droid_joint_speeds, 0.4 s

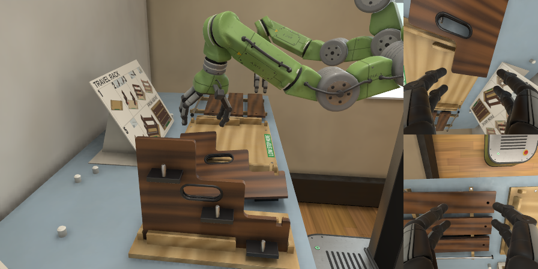R joints 30 -25 90 46 124 143 3, 423 -397 133, 0 0 -100, 0 100 0, 82, tips 18 -49 147, 18 49 147, -18 49 147, -18 -49 147. L joints 1 15 42 66 137 142 -31, 614 154 168, 21 -20 -96, 93 35 13, 93, tips 18 56 147, 18 -53 147, -18 -54 147, -18 54 147. Torso joints 675. Base. Camera 515 979 458, 11 -92 -38, -99 -12 0

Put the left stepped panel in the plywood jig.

[0.00, 0.00, 0.00, 0.00, 0.00, 0.00, 0.00, 0.35, 0.000, 0.000, 0.000, 0.000, 0.000, 0.000, 0.000, 0.000, 0.000, 0.000, 0.000, 0.000, -0.48, -0.35, 0.00, 0.52, -0.60, -0.37, 0.85, 0.48, 0.000, -0.023, 0.000, 0.000, 0.033, 0.000, 0.000, 0.031, 0.000, 0.000, -0.030, 0.000, 0.000, 0.000, 0.000, 0.000]
